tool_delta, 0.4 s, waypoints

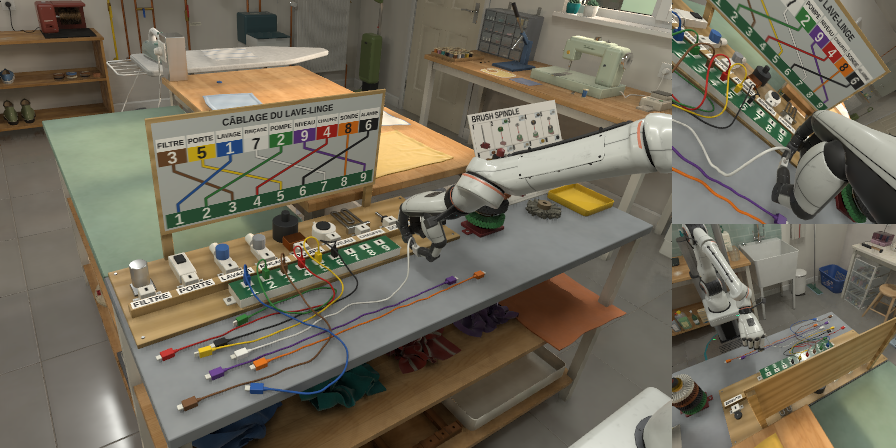R 231 637 963, 8 99 13, -54 -6 84, 1, tips 24 50 154, 26 82 156, 9 64 89, -14 61 80, -31 59 72. Base. Camera 727, 3 51 86, 100 -6 0

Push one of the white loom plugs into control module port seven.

R534536488501529502499t503524487i505477486m500500501r499500500l501500500 B500500500
